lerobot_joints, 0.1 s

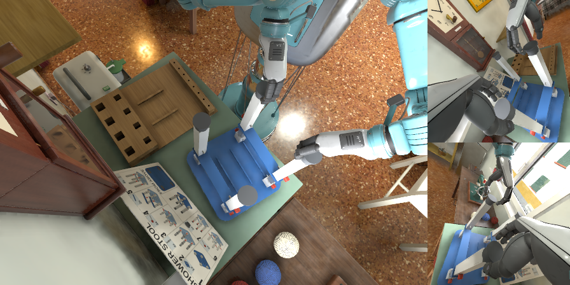R joints 75 -1 -65 103 45 -95 49, 401 121 1183, 1 2 -100, 79 62 2, 57, tips 15 11 124, 21 83 125, 4 83 125. L joints 51 52 -19 98 84 -92 -23, 476 317 1184, 0 -1 -100, -62 78 -1, 56, tips 15 -11 124, 21 -82 125, 4 -83 125. Torso joints 431. Base. Camera 782 192 1732, -29 -14 -95, -61 79 7
{"right_j1.pos": 75.1, "right_j2.pos": -1.0, "right_j3.pos": -64.8, "right_j4.pos": 103.2, "right_j5.pos": 45.1, "right_j6.pos": -94.8, "right_j7.pos": 49.5, "right_grip.pos": 59, "right_thumb_x.pos": 15.3, "right_thumb_y.pos": 11.0, "right_thumb_z.pos": 123.9, "right_index_x.pos": 21.1, "right_index_y.pos": 82.7, "right_index_z.pos": 125.5, "right_middle_x.pos": 3.7, "right_middle_y.pos": 83.1, "right_middle_z.pos": 125.2, "left_j1.pos": 50.8, "left_j2.pos": 52.5, "left_j3.pos": -18.8, "left_j4.pos": 98.0, "left_j5.pos": 84.0, "left_j6.pos": -92.0, "left_j7.pos": -23.2, "left_grip.pos": 59, "left_thumb_x.pos": 14.9, "left_thumb_y.pos": -11.1, "left_thumb_z.pos": 124.0, "left_index_x.pos": 21.4, "left_index_y.pos": -82.2, "left_index_z.pos": 125.4, "left_middle_x.pos": 4.0, "left_middle_y.pos": -82.9, "left_middle_z.pos": 124.9, "t1.pos": 431.2, "forward.pos": 0.0, "left.pos": 0.0, "turn_left.pos": 0.0}

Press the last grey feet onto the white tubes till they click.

{"right_j1.pos": 79.8, "right_j2.pos": 0.6, "right_j3.pos": -66.3, "right_j4.pos": 105.5, "right_j5.pos": 50.4, "right_j6.pos": -95.7, "right_j7.pos": 53.1, "right_grip.pos": 60, "right_thumb_x.pos": 15.4, "right_thumb_y.pos": 10.9, "right_thumb_z.pos": 123.9, "right_index_x.pos": 21.1, "right_index_y.pos": 82.9, "right_index_z.pos": 125.5, "right_middle_x.pos": 3.7, "right_middle_y.pos": 83.2, "right_middle_z.pos": 125.2, "left_j1.pos": 52.0, "left_j2.pos": 54.3, "left_j3.pos": -17.6, "left_j4.pos": 98.7, "left_j5.pos": 85.8, "left_j6.pos": -94.1, "left_j7.pos": -23.0, "left_grip.pos": 59, "left_thumb_x.pos": 14.9, "left_thumb_y.pos": -11.3, "left_thumb_z.pos": 124.0, "left_index_x.pos": 21.4, "left_index_y.pos": -82.5, "left_index_z.pos": 125.4, "left_middle_x.pos": 4.1, "left_middle_y.pos": -83.0, "left_middle_z.pos": 124.9, "t1.pos": 431.1, "forward.pos": 0.0, "left.pos": -0.1, "turn_left.pos": 0.0}
